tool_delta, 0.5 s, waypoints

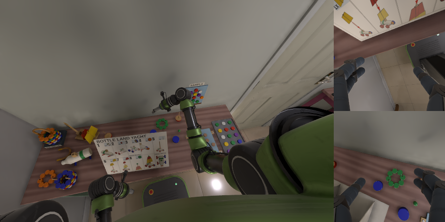R -41 711 491, -33 89 33, 85 12 52, 100, tips 0 -59 145, 12 58 146, -12 58 146. L -257 824 27, -27 96 10, 92 29 -25, 100, tips 0 59 145, 12 -58 147, -12 -58 146. Base. Camera 1783, 0 83 55, 100 0 0

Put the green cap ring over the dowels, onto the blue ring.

R448509590506497456499t500500500i500500500m500500500 L500500500500500500501t500500500i500500499m500500500 B500499500
